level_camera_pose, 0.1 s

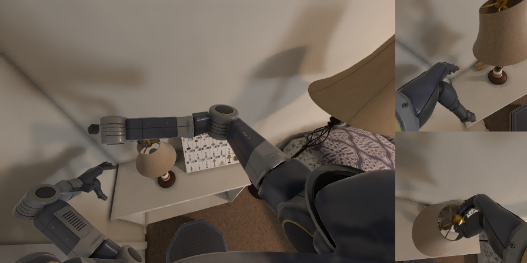R -217 470 335, 0 100 0, 10 0 100, 22, tips 14 25 125, 24 63 125, 6 61 126, -10 42 56, -22 42 51. L -388 594 202, 21 98 3, 14 0 -99, 96, tips 15 22 117, 21 -115 120, 4 -117 119, -12 -117 115, -28 -113 96. Base. Camera 937, 0 77 64, 100 0 0
R446617334500600500510500600022t500500500i500500500m500500500r500500500l500500500 L403649300521598503514500401096t500500500i500500500m500500500r500500500l500500500 B500500500

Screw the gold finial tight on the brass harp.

R445618334500600500478500598034t500494500i500508500m500511500r500499502l501499501 L403649301i500497497l500499499
